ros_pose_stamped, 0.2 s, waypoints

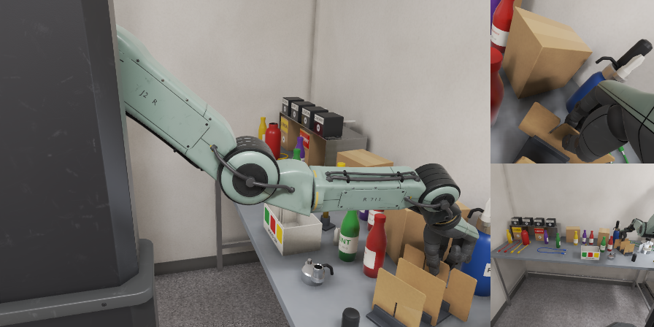R 35 -738 100, 0 0 -100, 33 -95 0, 0, tips 19 46 148, 30 63 150, 7 63 150, -13 48 74. Base. Camera -533 -154 590, 92 -22 -33, -23 -97 0
pose: {position: {x: 0.0351, y: -0.7381, z: 0.0999}, orientation: {x: -0.986, y: -0.165, z: -0.002, w: 0.001}}
gripper: {position: 0.0000}
thumb: {thumb_x: 0.0194, thumb_y: 0.0460, thumb_z: 0.1479}
index: {index_x: 0.0301, index_y: 0.0633, index_z: 0.1498}
middle: {middle_x: 0.0074, middle_y: 0.0633, middle_z: 0.1496}
ring: {ring_x: -0.0130, ring_y: 0.0484, ring_z: 0.0739}
base: {forward: 0.0000, left: 0.0000, turn_left: 0.000}

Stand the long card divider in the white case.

pose: {position: {x: 0.0350, y: -0.7381, z: 0.0998}, orientation: {x: -0.986, y: -0.165, z: -0.002, w: 0.002}}
thumb: {thumb_x: 0.0207, thumb_y: 0.0582, thumb_z: 0.1437}
index: {index_x: 0.0290, index_y: 0.0576, index_z: 0.1476}
middle: {middle_x: 0.0075, middle_y: 0.0574, middle_z: 0.1469}
ring: {ring_x: -0.0130, ring_y: 0.0483, ring_z: 0.0720}
